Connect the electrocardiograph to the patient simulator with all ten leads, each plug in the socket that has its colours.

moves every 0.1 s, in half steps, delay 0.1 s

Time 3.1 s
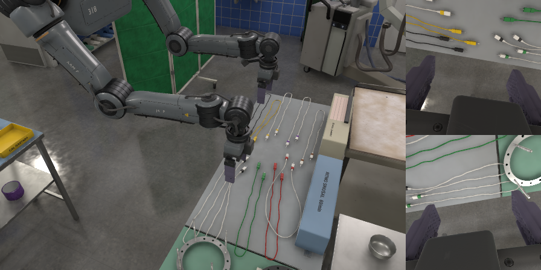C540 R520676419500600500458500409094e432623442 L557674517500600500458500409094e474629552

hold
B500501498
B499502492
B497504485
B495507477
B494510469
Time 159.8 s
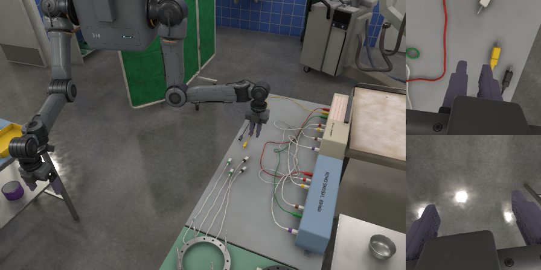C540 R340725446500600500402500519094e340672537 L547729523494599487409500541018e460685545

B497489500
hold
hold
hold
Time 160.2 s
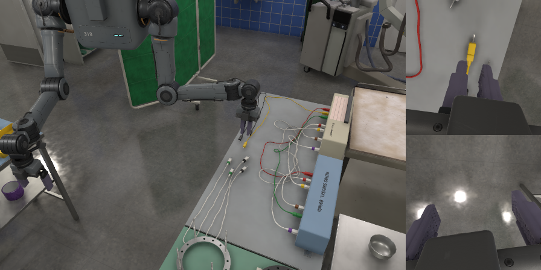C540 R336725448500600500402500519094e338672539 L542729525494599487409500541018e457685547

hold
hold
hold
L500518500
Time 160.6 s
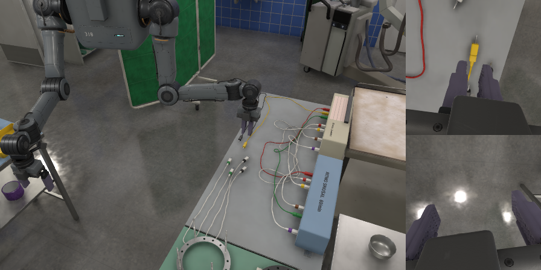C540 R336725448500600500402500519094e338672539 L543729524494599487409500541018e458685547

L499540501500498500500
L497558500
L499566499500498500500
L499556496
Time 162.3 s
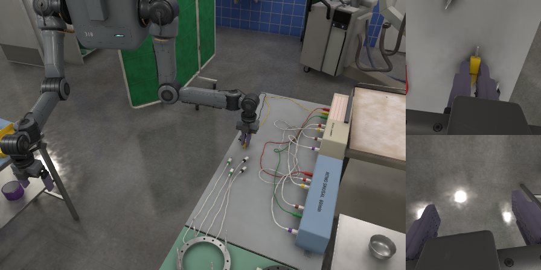C540 R336725448500600500402500519094e338672539 L542746524494599487408500540011e458686550

L500468500500490500500
L500454500500486500500
L499448501500482500500
L499454501500484500500
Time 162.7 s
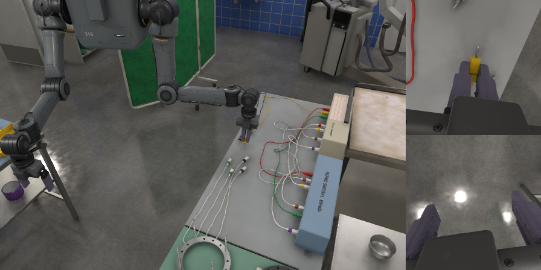C540 R336725448500600500402500519094e338672539 L542736524496599487405500530011e456686549

L499470499500490500500
L501486499
hold
hold
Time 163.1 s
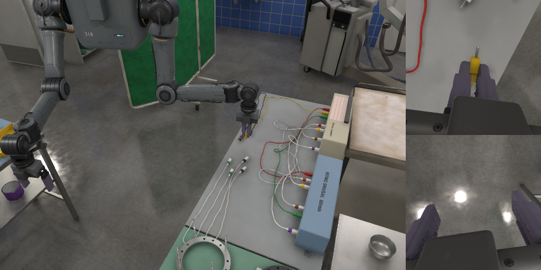C540 R336725448500600500402500519094e338672539 L542732524497599487403500526011e456686549

L500500500
hold
B500501500
B502509500
B506523500
L506496497 B510537500
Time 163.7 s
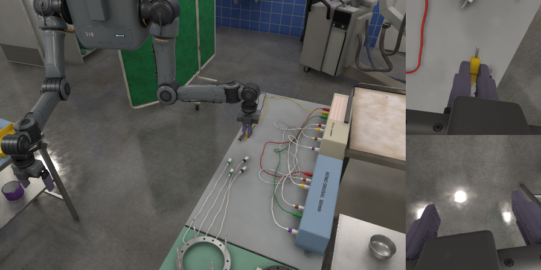C540 R339725447500600500402500520094e342672537 L545733522496599487403500526011e460686547

B512547500
B513553500
B513552500
B511545500
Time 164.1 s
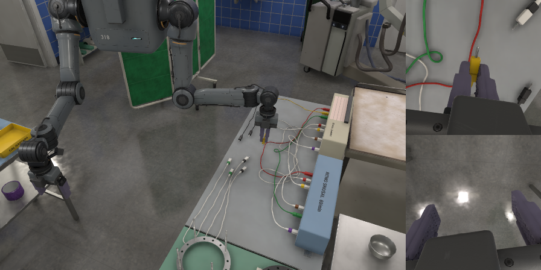C540 R361725436500600500402500519094e362672527 L567732512497599486403500526011e480686537

B509534500
B505519500
hold
hold
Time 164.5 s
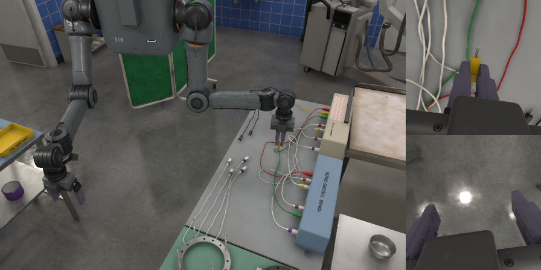C540 R371725432500600500402500519094e372672522 L577732507497599486403500526011e490686533

hold
hold
hold
hold
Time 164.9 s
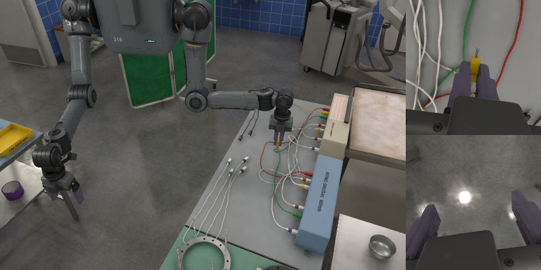C540 R370725432500600500402500519094e371672523 L576732508497599486403500526011e489686533

hold
L500500486500492500500
L500498472500484500500
L499498456500474500500
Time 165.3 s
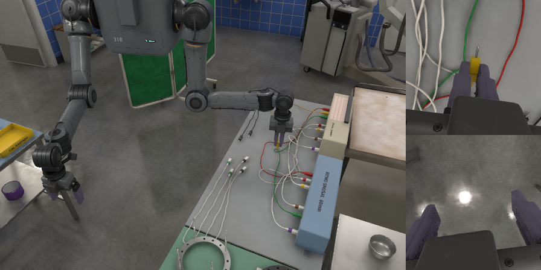C540 R370725432500600500402500519094e371672523 L576732506497599486402500522011e489686533

L500500446500468500500
L500500441500466500500
L499498439500466500500
L499498439499464499500
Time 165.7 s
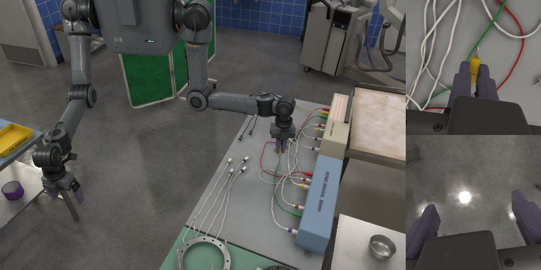C540 R370725432500600500402500519094e371672523 L576732492501599487400500495011e492686536

L501498438499464499500
L500498441499466501500
L500498441499466501500
L499498439500464500500
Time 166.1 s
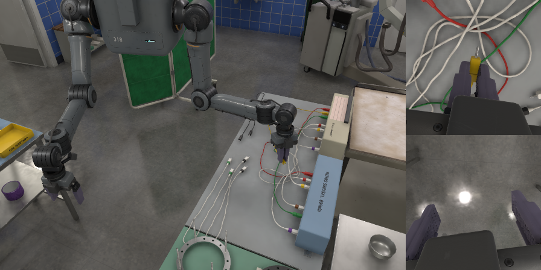C540 R370725432500600500402500519094e371672523 L576732479504599487405500468011e498686536

L499498439500464500500
L500498441500466500500
L500498441500466500500
L499498439500464500500
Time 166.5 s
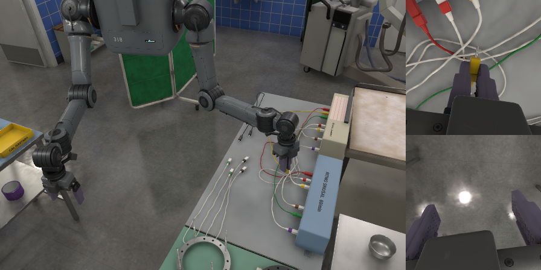C540 R370725432500600500402500519094e371672523 L576731466508599489417500444011e506685533

L499498439499464499500
L501498438499466499500
L500500441499466501500
L499498439499466501500
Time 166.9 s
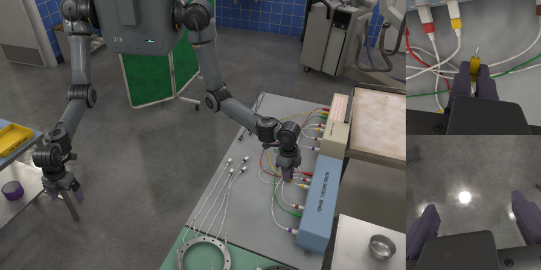C540 R370725432500600500402500519094e371672523 L576731452511599491436500424011e512682525

L502500439500466500500
L508512442500468500500
L516522448500474500500
L519526465499484499500
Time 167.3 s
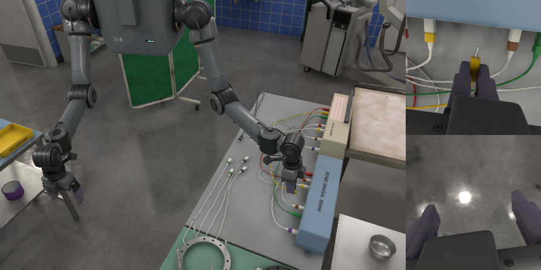C540 R370725432500600500402500519094e371672523 L577733441512599494454500411011e516678516

L516524482
L509516494
L501506499500500500500
hold
